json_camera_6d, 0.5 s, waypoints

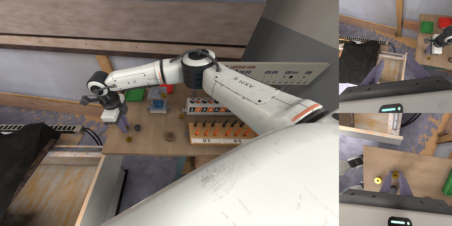R -216 73 557, 0 64 77, 1 -77 64, 23. L -447 10 206, -14 19 97, 96 -23 18, 85. Base. Head -26 50. Camera 489, 0 -64 -77
{"right": {"position": [-0.216, 0.073, 0.557], "rotation": [-1.000, -0.005, 0.011, 0.011, -0.767, 0.642], "gripper": 0.023}, "left": {"position": [-0.447, 0.010, 0.206], "rotation": [-0.253, -0.956, 0.147, 0.957, -0.226, 0.181], "gripper": 0.085}, "base": [0.000, 0.000, 0.000], "head": [-0.462, 0.874]}

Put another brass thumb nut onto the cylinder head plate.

{"right": {"position": [-0.216, 0.034, 0.511], "rotation": [-1.000, -0.013, 0.017, 0.020, -0.767, 0.641], "gripper": 0.000}, "left": {"position": [-0.448, 0.011, 0.206], "rotation": [-0.249, -0.958, 0.143, 0.958, -0.222, 0.184], "gripper": 0.085}, "base": [0.000, 0.000, 0.000], "head": [-0.462, 0.873]}
